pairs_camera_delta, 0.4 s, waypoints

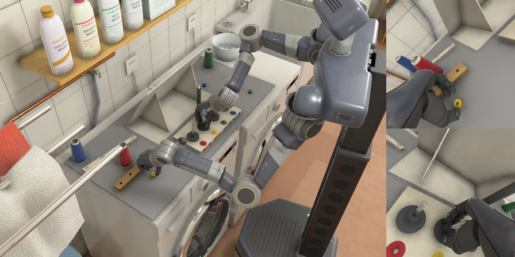R 46 -23 1708, 0 72 69, -68 -51 53, 21, tips 14 29 124, 24 64 125, 6 65 126, -10 43 56, -22 41 51. L -158 163 1529, 1 71 70, 69 50 -52, 30, tips 15 -24 124, 24 -69 125, 7 -70 126, -10 -40 66, -21 -39 59. Base. Camera 1229, 0 -72 -70

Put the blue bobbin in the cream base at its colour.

R: position x=+1 y=-42 z=-42 grip=+10 thumb thumb_x=+1 thumb_y=-5 thumb_z=+0 index index_x=+0 index_y=+5 index_z=+0 middle middle_x=+0 middle_y=+6 middle_z=+0 ring ring_x=+0 ring_y=-3 ring_z=+8 little little_x=+1 little_y=-2 little_z=+6 | L: grip=+1 thumb thumb_x=+0 thumb_y=+0 thumb_z=+0 index index_x=+0 index_y=+0 index_z=+0 middle middle_x=+0 middle_y=+0 middle_z=+0 ring ring_x=+0 ring_y=+0 ring_z=+0 little little_x=+0 little_y=+0 little_z=+0 | base forward=+0 left=+0 turn_left=+0.0
